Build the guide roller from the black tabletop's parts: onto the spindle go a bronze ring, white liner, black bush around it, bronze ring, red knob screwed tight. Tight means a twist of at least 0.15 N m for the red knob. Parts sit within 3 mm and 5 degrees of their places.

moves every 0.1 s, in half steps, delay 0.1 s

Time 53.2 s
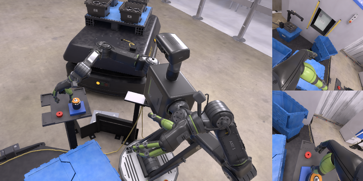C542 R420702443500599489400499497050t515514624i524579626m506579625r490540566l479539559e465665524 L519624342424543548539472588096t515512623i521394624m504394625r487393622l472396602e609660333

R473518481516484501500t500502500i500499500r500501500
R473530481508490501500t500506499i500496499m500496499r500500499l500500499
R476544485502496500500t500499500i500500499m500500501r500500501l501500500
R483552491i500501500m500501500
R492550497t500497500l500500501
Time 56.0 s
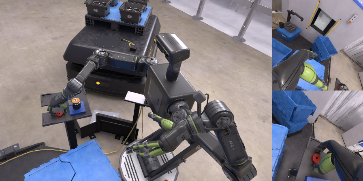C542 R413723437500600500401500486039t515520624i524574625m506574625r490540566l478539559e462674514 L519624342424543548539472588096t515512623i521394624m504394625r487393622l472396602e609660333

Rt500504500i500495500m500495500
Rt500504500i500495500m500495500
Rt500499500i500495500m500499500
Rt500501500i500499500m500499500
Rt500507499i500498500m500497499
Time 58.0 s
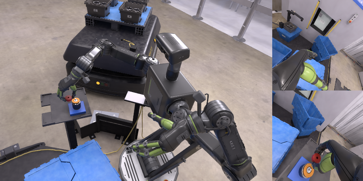C542 R428698447499600500412500453029t515524624i524568626m506569625r490542557l479541552e467664530 L519624342424543548539472588096t515512623i521394624m504394625r487393622l472396602e609660333

R529486520500476498500t501513497m500493498r500501499
R519504516500486498500t500512498i500495499m500494499r500501499
R514516511t500509498i500496499m500495499
R509514508
R503508505
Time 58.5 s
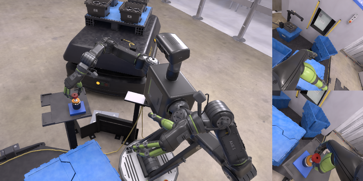C542 R434698451500600500420501440029t515524624i524568625m507569626r490543556l478542551e469666538 L520624342424543548539472588096t515512623i521394624m504394625r487393622l472396602e609660333

hold
hold
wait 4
R502500502
R504502501
R504506501
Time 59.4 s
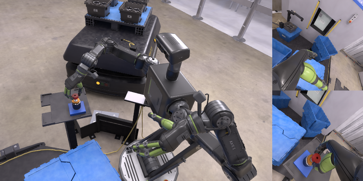C542 R435699451501600501420501440029t515524624i524568625m507569626r490543556l478542551e469666539 L520624342424543548539472588096t515512623i521394624m504394625r487393622l472396602e609660333

R502508500
R502508502
R502508502
R502508502
R502508502
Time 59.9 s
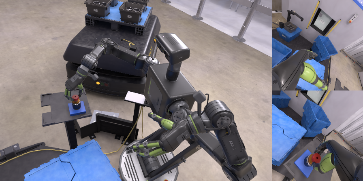C542 R435701451501600501420501440029t515524624i524568625m507569626r490543556l478542551e469667539 L520624342424543548539472588096t515512623i521394624m504394625r487393622l472396602e609660333

R502506502t502510498i499496499
hold
Rt502511498i499495499m499494498
R502498502
Rm500493498
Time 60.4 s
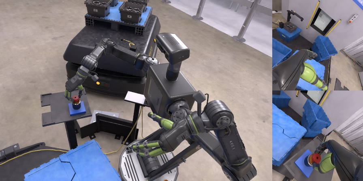C542 R435703451501600501420501440029t515525624i524568625m506569626r490543556l478542551e469668539 L519624342424543548539472588096t515512623i521394624m504394625r487393622l472396602e609660333

R502498502498504500500i499494499
R502498502498512500500t502512497
R502498502500526500500
R502500502500540500500
R502500500500562500500
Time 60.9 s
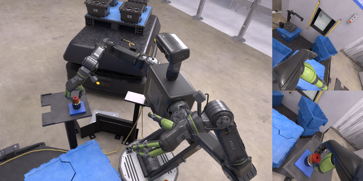C542 R435703451501600500412501452029t515525624i524568626m506569626r490543556l478542551e469667538 L519624342424543548539472588096t515512623i521394624m504394625r487393622l472396602e609660333

R502500500500586500500
R500500500500602498500t502513497i499493498m500492497e481470415
R502500500500608498500e488454408
R502500500502608498500e502430403
R502500502502606498500e514418401
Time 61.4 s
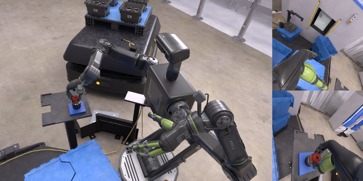C542 R435703451501600498406501535028t515525624i524568625m507569625r490543556l478542551e465660521 L519624342424543548539472588096t515512623i521394624m504394625r487393622l472396602e609660333

R502500502502608498500e525422399
R502500502500608498500e529438399
R502500502500608500500e520472410
R502500502500610500500e513498417
R502500502500596498500t500507499i499497499m500496499e510510435
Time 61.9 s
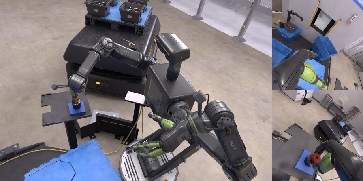C542 R434703451500600499469501595029t516525624i524568625m507569625r490543556l478542551e471644496 L520624342424543548539472588096t515512623i521394624m504394625r487393622l472396602e609660333

R502498502498570500500t499500500i500500501m500500501e506508454
R502498502498542500500t500498500i500502500m500502500e507502473
Rt500496500i500504500m500504500
R502500502500504500500t500493500i500508499m500507499r500499502l500499501
R502498502r500497503l500499504
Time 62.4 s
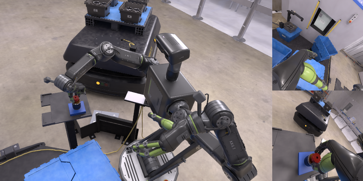C542 R434703451500600499525501597034t516522624i524570625m507571625r490543556l478542551e473645486 L519624342424543548539472588096t515512623i521394624m504394625r487393622l472396602e609659333

Rt500497500i500504500m500503500r500498506l500499503
Rr500499504l501499505
R499500504500486500500l500500503
R499502504500464500500r500500502l500500503
R500502502500434500500r500500502
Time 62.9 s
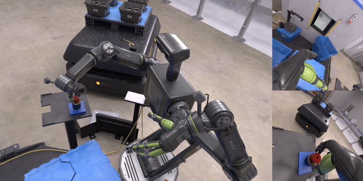C542 R434703451500600499518501598045t515517624i524577625m507577625r490540562l478540557e473645486 L519624342424543548539472588096t515512623i521394624m504394625r487393622l472396602e609659333

R500500502500404500500r500500502
R502498502502388502500r500500502l501500501
R502496500500382502500r500500502e511462575
R502498500500382500500r500500502
R504498503500382500500l500499501
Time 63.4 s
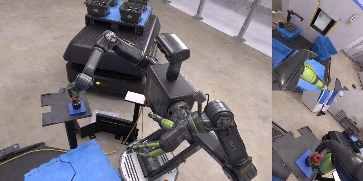C542 R434703451500600499430500572045t515517624i524577625m507577625r490540565l479540559e474636500 L520624342424543548539472588096t515512623i521394624m504394625r487393622l472396602e609659333

R504498503500382500500
R504498503500382500500e506518611
R504498503500386502500t500510500i500489500m500490500
R504498503498396502500t500505500i499498500m500498500l500500499
R501500504498404500500i500497500m500497500l501500500
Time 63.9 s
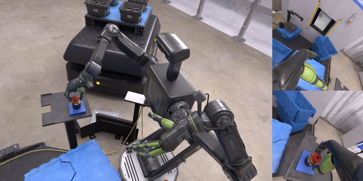C542 R435703451499600500404499471035t515522625i524571626m507572625r490540566l479539560e476638528 L520624342424543548539472588096t515512623i521394624m504394625r487393622l472396602e609660333

R499500504498412498500t500504500i500495500
R499498504498428500500i500495500m500499500
R497498504498486500500t500501500i500498500e503502507
R498500502500548498500t499505499i499499499m499496499r500500499l500500499
R500500500500582498500t500510497i499496498m499494498r500500497l500500498e498464457
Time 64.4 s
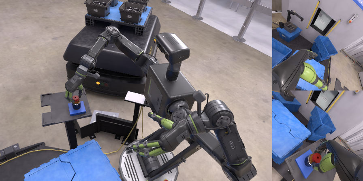C542 R435703451500600500427500431032t516523625i524569626m507572625r490540566l479539560e476647541 L519624343424543548539472588096t515512623i521394624m504394625r487393622l472396602e609660333

R498500500500594500500t501512497i499495498l500500497
R498498502500604500500t502512497i499494499m500494498r500500497
R496498501500610500500t502512497r500500497l501500497
R496498501500616500500t501513497i499493499m500494499r500500497e494468387
R497498504500620500500r500500497l501501498
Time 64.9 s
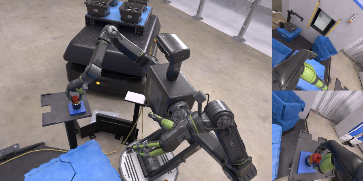C542 R435704451500600499401500517029t515525624i523568625m506570625r490540561l479539555e475638523 L520624342424543548539472588096t515512623i521394624m504394625r487393622l472396602e609660333

R497498504500618500500t501514497r500500497l500500498
R499500504500618498500
R499500506500618498500i499495499r499501498l500501498
R501500506500620498500l500501499e495534416
R501500504500602498500t501507498i500498499m500498499r500500499
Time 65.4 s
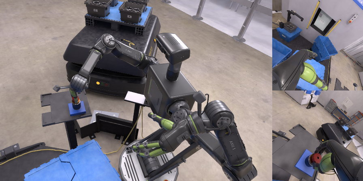C542 R434703451499600499471500596029t514525624i523567625m506569625r490540558l479540552e473639496 L520624342424543548539472588096t515512623i521394624m504394625r487393622l472396602e609659333

R501500504500576498500t500499500i500501500m500501500r501499501l500499501
R503500505498532498500t500497500i500502500m500502500
R504498503498482500500t500496500i500504500m500504500r500500501
R502498502500436500500t500494500i500508500m500507500r500500502l500500502
R502498500500404500500m500505500r499500503l500500503
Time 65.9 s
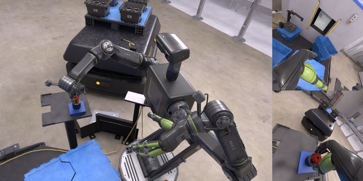C542 R434704451499600499500501600036t514521624i524571625m506573625r491540559l479539553e472644488 L519624342424543548539472588096t515512623i521394624m504394625r487393622l472396602e609659333

R502496500500388500500t501497500l500500503
R502496500500384500500r500500502l500500503e510466579
R502498500500384502500r500500502l500500503
R504498501500384502500r500500502
R504498503500386500500r500500502
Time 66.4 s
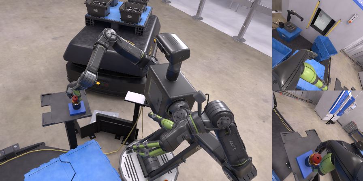C542 R434704451500600500413500550045t515517624i524577625m506577625r490539563l478539558e474636507 L520624342424543548539472588096t515512623i521394624m504394625r487393622l472396602e609660333

R504498503500386500500t500501500i500499500m500499500r500501503l501500501e508522609
R504498503500390500500t500510500i500490500m500489500
R501498504498396500500t500504500i500498500m500498500r500501501
R501498504498404500500t500504500i500495500m500495500
R499498504498412500500t500503500i500496500m501500500
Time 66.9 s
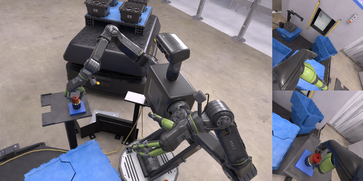C542 R435703451500600500412500452035t515523624i524572625m506572625r490540566l479539559e476643534 L520624342424543548539472588096t515512623i521394624m504394625r487393622l472396602e609660333

R499498504498436500500e501528529
R498500502498500500500t500504500i500497500
R500500502500558500500t500504499m500497499
R500500500500588498500t500509498i499496499m499494498r500500498l500500498e494466452
R498500500500600498500t502514496i499494498m499492497r500500497
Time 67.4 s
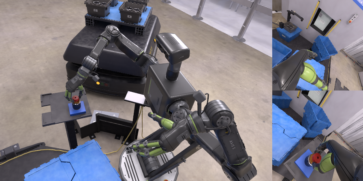C542 R435703451500600500416500446030t515525624i524569626m507571625r490541566l479539559e476645539 L520624342424543548539472588096t515512623i521394624m504394625r487393622l472396602e609660333

R498500502500608500500t502513497l501500497
R498500502500614500500t502514497i499493498m500492498r500500497
R497498504500618500500r500500497l501500498e495472385
R497498504500618500500l500500498
R497500504502618500500r500500497l500500498
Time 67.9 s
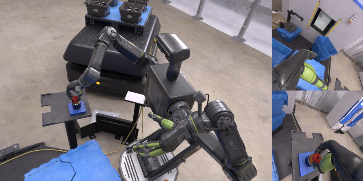C542 R434703451500600499406500534028t515525624i524567625m506570625r491540561l480539556e474637515 L520624342424543548539472588096t515512623i521394624m504394625r487393622l472396602e609660333

R499500506500620498500
R501500506500618498500i499494499r499501497l500501498
R501500504500614498500t501512497i499495499m500495498l500500498
R501500504500594498500t500505499i500498500m500498500r500500501l501500500
R501500504500566498500t500499500i500501500m500501500l500500501e501520460
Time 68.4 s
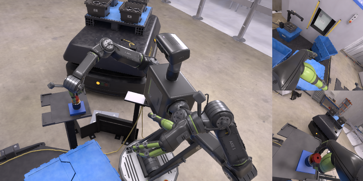C542 R434703451499600500496500600029t515525624i524567625m506570625r490541557l479540552e472643492 L519624342424543548539472588096t515512623i521394624m504394625r487393622l472396602e609659333

R504500503500516500500t500497500i500503500m500503500
R504498503500468500500t500496500i500505500m500505500l500500501
R502498502500424500500t500493500i500508500m500507500r500500502l500500502
R500498502500396500500t500495500i500506500m500504500r500500504
R502498500500386502500r500500504l500500502
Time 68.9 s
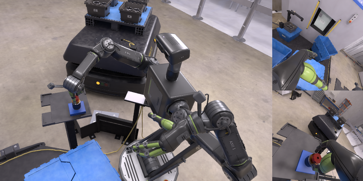C542 R434704451500600500476500597042t514518624i524575625m506576625r491540560l478540555e473642491 L520624342424543548539472588096t515512623i521394624m504394625r487393622l472396602e609660333

R502496500498386502500r500500504l500500502e510468581
R502496500500384500500
R504496501500382500500r500500502l500500502
R504498501500384500500
R504498503500386500500t500505500i500496500m500495500l501499502
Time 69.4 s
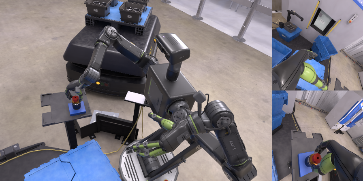C542 R435703450500600500403500524045t514517624i524576625m506577625r491540565l478540558e474636515 L520624342424543548539472588096t515512623i521394624m504394625r487393622l472396602e609660333

R503498505500390500500t501502500i500499500m500499500e508536599
R501498504498398500500t501507499i500497500m500497499r499500499
R501498504498408500500t500504500i500495500m500495500r499500500
R499500504498414500500t500504500m500496500
R497500504498436500500t500503500i500495500m500496500
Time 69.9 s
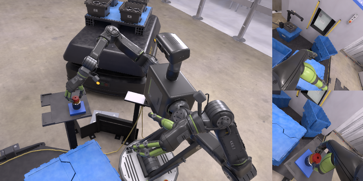C542 R435703451499600501425500434033t515523624i524571625m506572625r490540566l479539559e476646538 L520624342424543548539472588096t515512623i521394624m504394625r487393622l472396602e609660333

R498500502498470500500t500503500i500496500m500501500
R500498502i500499500m500498500
Rt500509498i499498499m500496499r500500497l500501498
Rt500514497i499495499m500493498l501500497
Rr500500497l501500497
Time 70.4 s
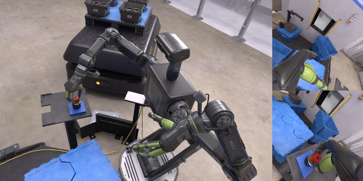C542 R435703451499600500440499420030t516524624i524568625m506570625r490540565l479539559e475651542 L520624342424543548539472588096t515512623i521394624m504394625r487393622l472396602e609660333

R500498502500504500500t500514497i499494499m500493498r500500497l501500498
R502498502500532500500i499494498l500500498e506474489
R502498500500566500500r500500497l500500498
R502498500500586500500l500501498e495470458
R500498502500594500500m499492498r500501497l500501498
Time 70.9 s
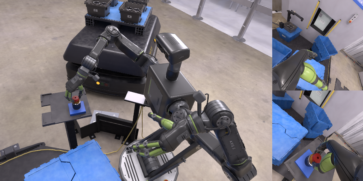C542 R435703451500600500418500443028t515526624i523568625m507570625r490540560l479539554e476646539 L520624342424543548539472588096t515512623i521394624m504394625r487393622l472396602e609660333

R498498502498602500500
R498498502500612500500r500501498l500501498
R500498502500616498500
R499500504500618498500e496480387
R499500504500616500500i500494499r500501499l500501499e502486391
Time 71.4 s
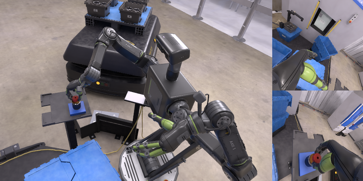C542 R435703450500600499404500528028t515525624i523568625m506570625r490541557l478541552e473639517 L520624342424543548539472588096t515512623i521394624m504394625r487393622l472396602e609660333

R501498506500616500500
R501498506500616500500
R501500506500616498500r500501499
R503500505500602500500t500506499i499497500m500497499r500501500
R503498505500576500500t499500500i500501500m500501500r500499500e500524457
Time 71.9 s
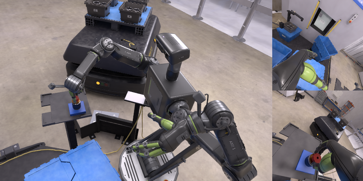C542 R434703451500600500491500600028t516525624i524567625m506570625r490542556l478542551e472642493 L519624342424543548539472588096t515512623i521394624m504394625r487393622l472396602e609659333

R503498505500530500500t500498500i500502500m500503500r500499500
R502500502500480500500t500496500i500505500m500504500
R502498502498436500500t500493500i500508500m500507500r500499502l500499501
R500498502498404502500m500504500r500499506l501498505e511458549
R500496502500388502500r500499505l500499503
